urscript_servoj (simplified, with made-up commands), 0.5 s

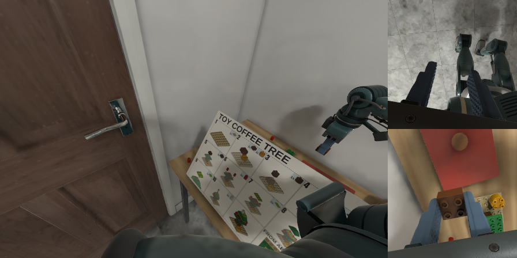R joints 109 107 -110 94 -96 89 -24, 273 -614 148, 0 -1 -100, -20 98 0, 31. L joints 159 57 -110 107 -42 115 51, 284 269 500, 0 -1 -100, -7 -100 1, 42. Torso joints 377. Base. Camera 108 -31 554, 71 -28 -65, -37 -93 0
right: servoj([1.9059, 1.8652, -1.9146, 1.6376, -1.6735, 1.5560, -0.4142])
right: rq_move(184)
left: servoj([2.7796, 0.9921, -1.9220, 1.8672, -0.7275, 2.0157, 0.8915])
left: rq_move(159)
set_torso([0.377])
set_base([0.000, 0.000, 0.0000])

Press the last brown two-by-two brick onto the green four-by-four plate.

right: servoj([1.8123, 1.5648, -2.0259, 1.6028, -1.5811, 1.3561, -0.1648])
right: rq_move(255)
set_base([0.000, 0.000, -0.0001])
